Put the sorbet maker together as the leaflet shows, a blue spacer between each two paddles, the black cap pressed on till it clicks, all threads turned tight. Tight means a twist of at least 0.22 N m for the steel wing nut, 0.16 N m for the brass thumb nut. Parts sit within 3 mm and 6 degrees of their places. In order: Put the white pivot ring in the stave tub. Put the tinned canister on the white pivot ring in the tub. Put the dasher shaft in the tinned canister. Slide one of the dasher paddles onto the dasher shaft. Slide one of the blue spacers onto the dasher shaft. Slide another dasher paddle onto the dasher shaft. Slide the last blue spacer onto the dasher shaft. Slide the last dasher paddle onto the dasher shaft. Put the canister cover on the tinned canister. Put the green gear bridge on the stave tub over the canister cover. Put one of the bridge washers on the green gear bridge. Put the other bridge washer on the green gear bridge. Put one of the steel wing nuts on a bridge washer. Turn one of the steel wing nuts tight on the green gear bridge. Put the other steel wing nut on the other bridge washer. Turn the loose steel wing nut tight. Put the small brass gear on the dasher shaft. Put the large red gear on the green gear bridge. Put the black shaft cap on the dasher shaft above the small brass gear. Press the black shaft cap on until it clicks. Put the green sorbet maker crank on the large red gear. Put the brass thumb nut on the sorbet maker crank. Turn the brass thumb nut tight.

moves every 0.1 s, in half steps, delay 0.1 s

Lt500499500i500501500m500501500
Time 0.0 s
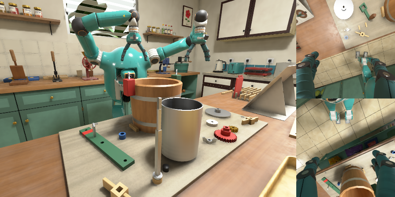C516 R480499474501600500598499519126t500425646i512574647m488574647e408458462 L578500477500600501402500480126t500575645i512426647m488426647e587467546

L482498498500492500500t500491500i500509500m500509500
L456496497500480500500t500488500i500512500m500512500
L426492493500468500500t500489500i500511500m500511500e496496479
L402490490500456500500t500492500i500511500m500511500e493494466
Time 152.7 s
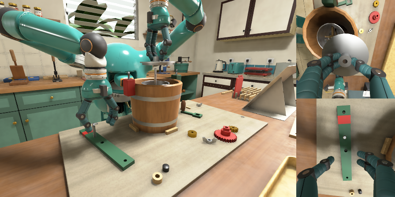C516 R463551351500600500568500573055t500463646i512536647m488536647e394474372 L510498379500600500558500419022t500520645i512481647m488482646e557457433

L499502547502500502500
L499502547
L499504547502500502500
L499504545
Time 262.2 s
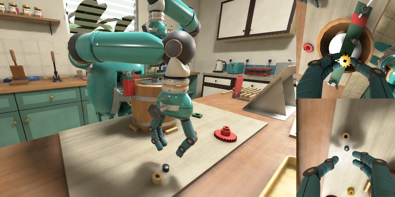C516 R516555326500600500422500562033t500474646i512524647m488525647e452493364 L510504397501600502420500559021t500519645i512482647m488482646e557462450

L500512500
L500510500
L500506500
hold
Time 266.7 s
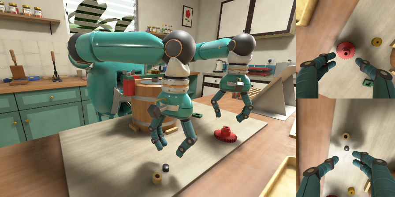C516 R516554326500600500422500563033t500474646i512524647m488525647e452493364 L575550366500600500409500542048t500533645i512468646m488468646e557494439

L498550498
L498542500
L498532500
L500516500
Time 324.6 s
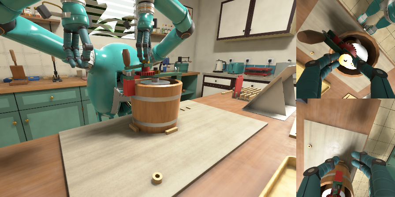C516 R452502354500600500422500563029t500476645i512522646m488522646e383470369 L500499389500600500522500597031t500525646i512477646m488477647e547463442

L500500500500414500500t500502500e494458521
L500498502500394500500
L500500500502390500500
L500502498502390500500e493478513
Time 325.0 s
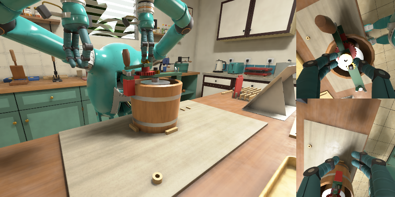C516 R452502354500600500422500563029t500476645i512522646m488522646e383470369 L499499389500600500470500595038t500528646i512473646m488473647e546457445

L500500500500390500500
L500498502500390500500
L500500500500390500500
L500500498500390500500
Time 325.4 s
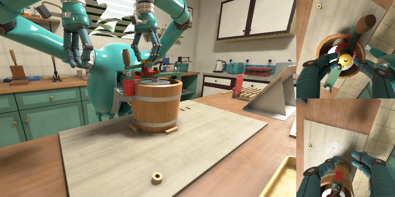C516 R452502354500600500422500563029t500476645i512522646m488522646e383470369 L499499389500600500410500543038t500528646i512473646m488473647e544452447

L500500500500390500500
L500500500500390500500
L500500502500390500500
L500500500500392502500
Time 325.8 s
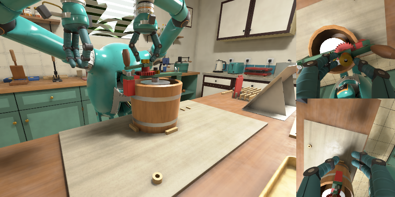C516 R452502354500600500422500563029t500476645i512522646m488522646e383470369 L499499389500600500407500463038t500528646i512473646m488473647e542449449

L500500500502392502500
L500500500502390500500e491490504
L500500500500390500500e495494503
L500500500500390500500e500500500
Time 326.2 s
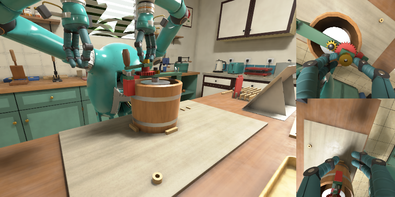C516 R452502354500600500422500563029t500476645i512522646m488522646e383470369 L499499389500600500463500407038t500528646i512473646m488473647e540445451

L500500500500390500500e500500500
L500500500502390500500e498500498
L500500500502390500500e500502498
L500500500500390500500e498500498
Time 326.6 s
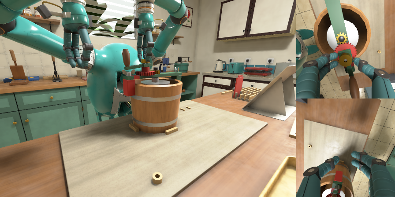C516 R452502354500600500422500563029t500476645i512522646m488522646e383470369 L500499389500600500543500410038t500528646i512473646m488473647e540445451

L500500500500390500500e500502498
L500500500500390500500e500500500
L500500500502390500500e500500500
L500500500502390500500
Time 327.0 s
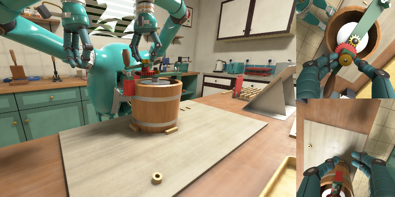C516 R452502354500600500422500563029t500476645i512522646m488522646e383470369 L500499389500600500595500469038t500528646i512473646m488473647e540445451

L500500500500396500500
L500500500500436500500
L500500500500478500500
hold
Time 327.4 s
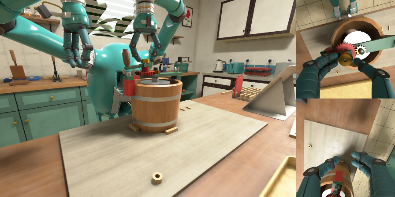C516 R452502354500600500422500563029t500476645i512522646m488522646e383470369 L499499389500600500593500536038t500528646i512473646m488473647e538443452

hold
L500502502500500500500t500495500i500504500m500505500
hold
L500502500t500494500i500504500m500505500
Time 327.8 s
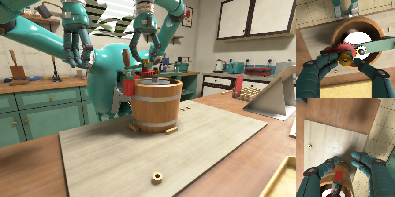C516 R452502354500600500422500563029t500476645i512522646m488522646e383470369 L499499389500600500593500538037t500527646i512474646m488474647e538443452

Lt500494500i500504500m500505500
Lt500499500i500504501m500505500
Li500504501m500501500
Li500505500
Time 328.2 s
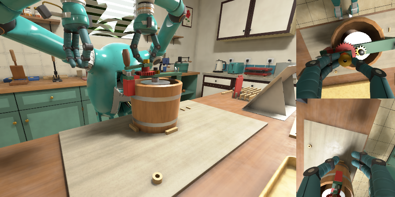C516 R452502354500600500422500563029t500476645i512522646m488522646e383470369 L500499389500600500593500538027t500523646i512479647m488479647e538443452

Lt500494499i500502499m500504499
Lt500487496i500506497m500509497
L500502500500508500500t500485495i500508497m500511497
L500500500500546500500i500509497
L500500500500588500500
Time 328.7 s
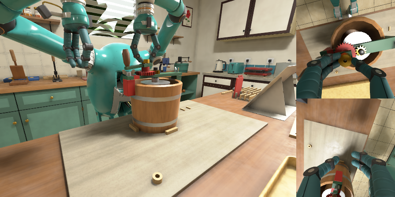C516 R452502354500600500422500563029t500476645i512522646m488522646e383470369 L500499389500600500595500532025t500522646i512481646m488480647e538443452

L500500500500608500500t500486495i500510497m500512496
L498500500500610500500
L498500502500612500500i500509497
L500500502500612500500t500485495i500510497
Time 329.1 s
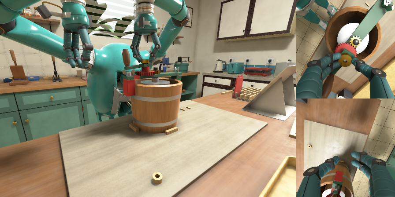C516 R452502354500600500422500563029t500476645i512522646m488522646e383470369 L500499389500600500590500456024t500522646i512481646m488480647e542448450

L500500502500612500500t500483494m500513496
L500500502498612500500t500481493i500512496m500515495e510518492
L500500502498612500500
L500500502500614500500
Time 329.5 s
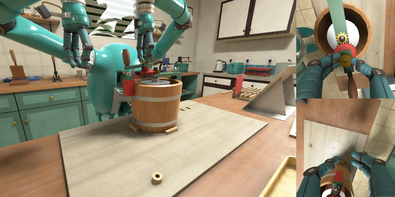C516 R452502354500600500422500563029t500476645i512522646m488522646e383470369 L500500389500600499527499404024t500522646i512482646m488480647e545453447

L500500502500612500500m500514495
L500500502500610500500
L499500504500612500500
L499500504498612500500
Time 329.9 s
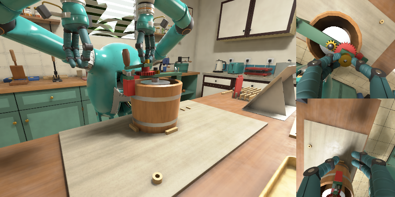C516 R452502354500600500422500563029t500476645i512522646m488522646e383470369 L499500389500600500447500415024t500522646i512482646m488481647e546458444

L502500502498612500500e503508496
L502500502498614498500e500496502
L502500502498612498500
L502500502500612500500e500500500
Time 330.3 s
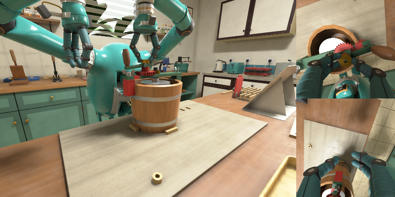C516 R452502354500600500422500563029t500476645i512522646m488522646e383470369 L499500389500600500402500482024t500522646i512482646m488481647e547461443

L502500502500612500500e500498502
L502498502498612500500e500502498
L502498502498612500500e500494502
L502500502500612498500
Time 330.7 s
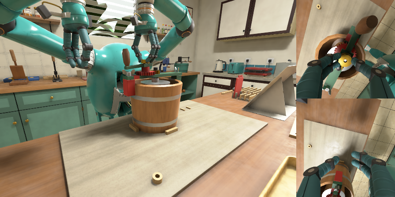C516 R452502354500600500422500563029t500476645i512522646m488522646e383470369 L499500389500600500421500561024t500522646i512482646m488480647e547461443

L502500500500612498500e499496504
L502500500500612500500
L502500500498610500500
L502500500498604500500e503512495
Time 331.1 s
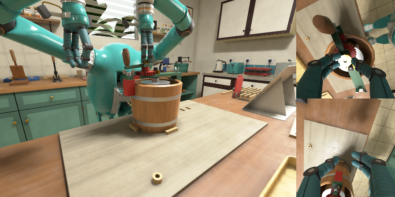C516 R452502354500600500422500563029t500476645i512522646m488522646e383470369 L499500389500600500492500600024t500521646i512481646m488480647e547461443

L502498500500566500500
hold
hold
L502500500500500500500
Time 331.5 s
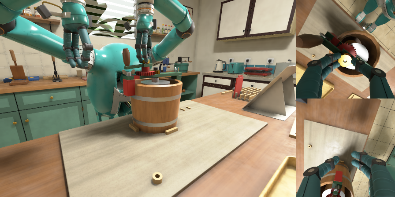C516 R452502354500600500422500563029t500476645i512522646m488522646e383470369 L499500389500600500531500595024t500521646i512481647m488480647e547463442

Lt500486495i500509497m500511497
L502498500t500495499i500503499m500504499
L500496498t500501500i500499500m500499500
Lt500502500i500498500m500498500
Lt500503500i500497500m500497500
L502498500t500503500i500496500m500496500
L500498500500492500500t500505500i500494500m500495500
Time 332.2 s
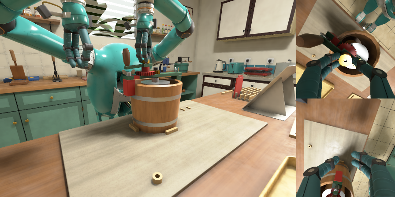C516 R452502354500600500422500563029t500476645i512522646m488522646e383470369 L499499389500600500530500595029t500525646i512479647m488478647e547463442

L500498502500454500500t500503500
L500500502500412500500
L500500500500392500500
L498500500502388500500
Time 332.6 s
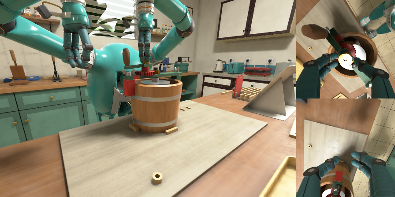C516 R452502354500600500422500563029t500476645i512522646m488522646e383470369 L500499390500600500497500600038t500528646i512473647m488473647e547461443

L500500500502388500500e494476511
L500500500500388500500
L500500500500388500500
L500502500500388502500e493476513
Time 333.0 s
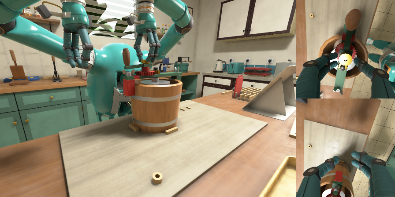C516 R452502354500600500422500563029t500476645i512522646m488522646e383470369 L499499389500600500424500565039t500528646i512473647m488473647e546457445

L500500500500388500500
L500498500502388500500
L500500500500388500500
L500500500500388500500e489474514
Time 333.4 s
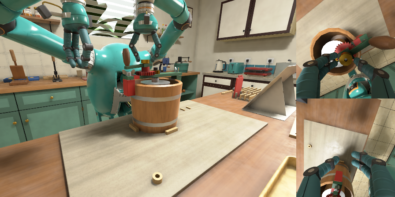C516 R452502354500600500422500563029t500476645i512522646m488522646e383470369 L499499389500600500401500487039t500528646i512473647m488473647e544452448

L500500500500388500500
L500500500500386500500
L500502500502388500500
L500500500500388502500e491486506
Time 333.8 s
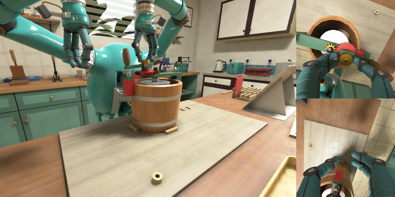C516 R452502354500600500422500563029t500476645i512522646m488522646e383470369 L499499389500600500443500418039t500528646i512473647m488473647e542447450

L500500500500388500500e497496504
L500500500500388500500e498498502
L500498500500386500500e500500498
L500498500502388500500
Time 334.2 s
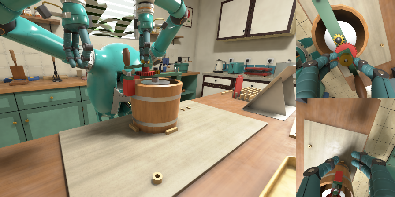C516 R452502354500600500422500563029t500476645i512522646m488522646e383470369 L500499389500600500523500403039t500528646i512473647m488473647e540445451

L500500500502388502500e500500500
L500502500500388500500e502504498
L500502500500388500500e500500500
L500498500500388500500e500500500
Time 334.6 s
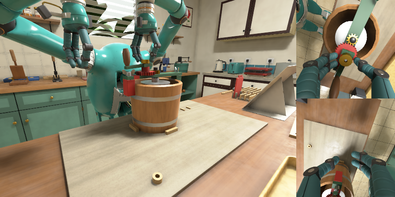C516 R452503354500600500422500563029t500476645i512522646m488522646e383470369 L500499389500600500588500452039t500528646i512473647m488473647e540445451

L500500500502388500500
L500500500502396500500
L498500500500434500500
L500500500500476500500
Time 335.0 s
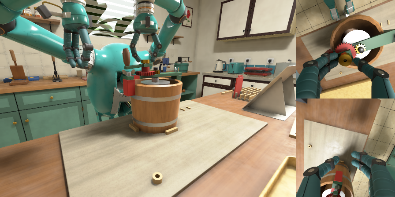C516 R452502354500600500422500563029t500476645i512522646m488522646e383470369 L499499389500600500595500531039t500528646i512473647m488473647e539443452

hold
hold
L500502500t500494500i500505500m500505500
Lt500493500m500506500
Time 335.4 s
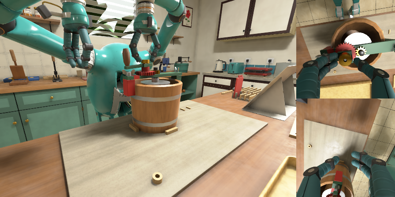C516 R452502354500600500422500563029t500476645i512522646m488522646e383470369 L499499389500600500591500541039t500528646i512473647m488473647e538443453

L500502500t500493500i500506500m500506500
L500502500t500498499i500506499m500506499
Li500505500m500506500
Li500502500m500501499
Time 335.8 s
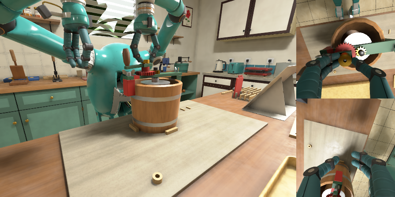C516 R452502354500600500422500563029t500476645i512522646m488522646e383470369 L500499389500600500591500541028t500523646i512479647m488478647e538443453

Lt500488497i500505499m500506498
Lt500479492i500511495m500513495
Lt500473489i500517493m500518493
L498500500500508500500t500475489m500519493
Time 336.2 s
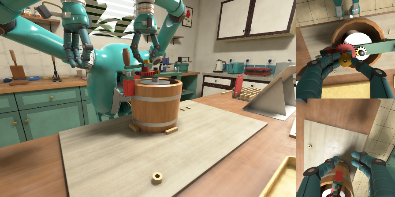C516 R452502354500600500422500563029t500476645i512522646m488522646e383470369 L500499390500600500591500541025t500522646i512481647m488480647e538443453

L498500500498548500500
L498500500498592500500
L498500500500612500500
L498500500500618500500
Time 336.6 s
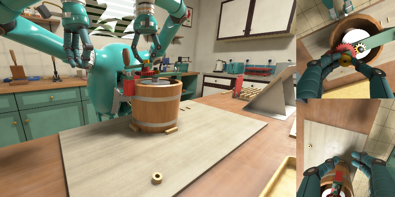C516 R452502354500600500422500563029t500476645i512522646m488522646e383470369 L500500389500600500600500508023t500521645i512481646m488480646e540445452

L498500500500618500500
L498500502500618500500
L498498502500620500500
L497498504500620500500
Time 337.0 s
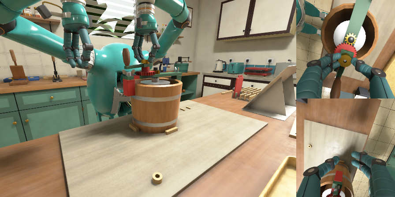C516 R452502354500600500422500563029t500476645i512522646m488522646e383470369 L500500389500600500571500429023t500521645i512481646m488480646e544451448

L497498504498618500500
L497498504498618500500e506516491
L499498504500620500500
L499498504500618498500
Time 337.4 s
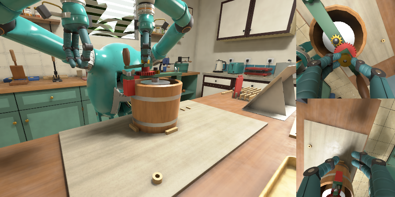C516 R452502354500600500422500563029t500476645i512522646m488522646e383470369 L500500389500600500491500400023t500521645i512481646m488480646e546456445

L499498504498618500500
L501498506498618500500
L501498506500618500500e502506498
L501498504500618498500e500498502
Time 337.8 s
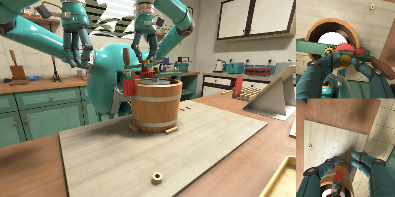C516 R452502354500600500422500563029t500476645i512522646m488522646e383470369 L499500389500600500418499442023t500521645i512482646m488480646e547461443

L501498504498618498500e501496504
L503498505498618500500e502496502
L504498503500618500500
L504498503500620500500e502498502
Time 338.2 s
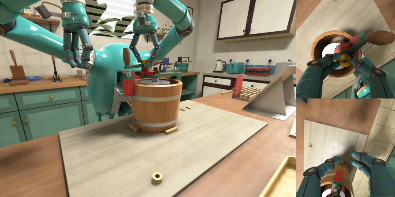C516 R452502354500600500422500563029t500476645i512522646m488522646e383470369 L499500389500600500403500525023t500521645i512481646m488480646e547461443

L504498503498620500500
L504498503498618500500e503496505
L504498501500618498500
L504498501498610498500e501506496
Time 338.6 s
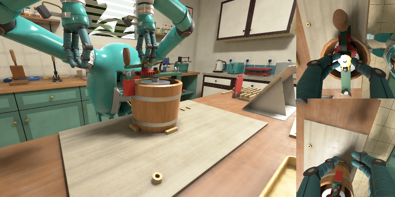C516 R452502354500600500422500563029t500476645i512522646m488522646e383470369 L499500389500600500458500591024t500521645i512481646m488480646e547461443

L502498498500570500500
L496498499500528502500t500477490i500520492m500515494
hold
Li500522492m500512495
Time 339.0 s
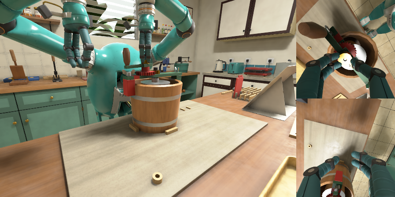C516 R452502354500600500422500563029t500476645i512522646m488522646e383470369 L500500389500600500508500600022t500520645i512478646m488484646e548463442

Lt500483493i500517494m500509496
Lt500494498i500506499m500503499
L494496501t500501500i500499500m500499500
Lt500502500i500498500m500498500
L496494501t500503500i500497500m500497500
Lt500503500i500496500m500497500
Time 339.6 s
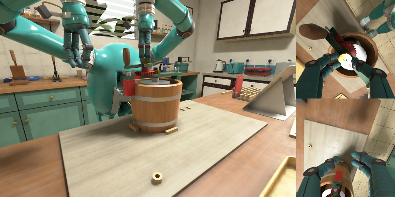C516 R452502354500600500422500563029t500476645i512522646m488522646e383470369 L500500389500600500509500600027t500523646i512476647m488481646e548462442

L500492502t500508500i500493500m500489500
L505476505500492500500i500495500m500488500e497476514
L518460512500480500500m500491500e501458527
L541470529500456500500m500497500e526462542
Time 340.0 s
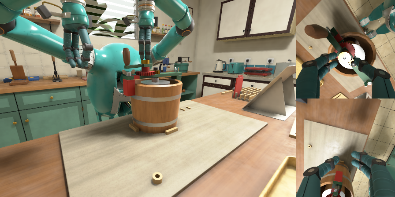C516 R452503354500600500422500563029t500476645i512522646m488522646e383470369 L500496390500600500505500600043t500530646i512470647m488470647e547460444

L564490546500432500500m500501500
L577504554502422500500
L577506554502420500500
L573506553502420500500
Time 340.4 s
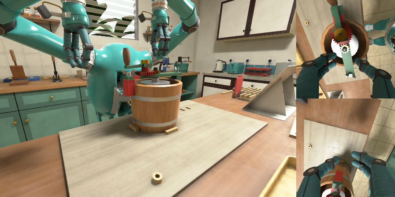C516 R452502354500600500422500563029t500476645i512522646m488522646e383470369 L514494400500600500457500590044t500531646i512470647m488470647e557455455

L573504553502420500500e550490573
L575504554502420500500e546490577
L575502554500420500500e540494575
L575504554500420498500e538500575
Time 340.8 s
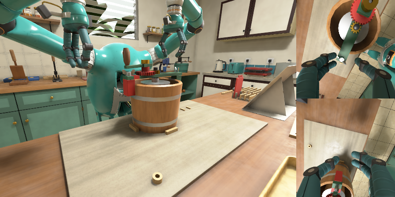C516 R452502354500600500422500563029t500476645i512522646m488522646e383470369 L530495412500600500414500550044t500531646i512470647m488470647e569453470

L575504554502420500500e532502574
L573504552502420500500e528504575
L573504553502420500500e524508572
L575504554500420500500e525516570
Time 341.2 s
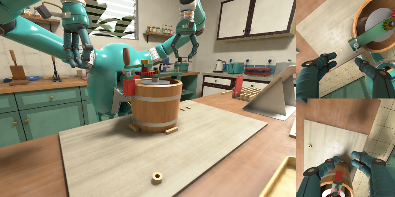C516 R452503354500600500422500563029t500476645i512522646m488522646e383470369 L546496423499600500400499492044t500531646i512470647m488470647e576454487

L575504554500420498500
L575504554502420498500
L575504554500420500500
L573508552500420500500
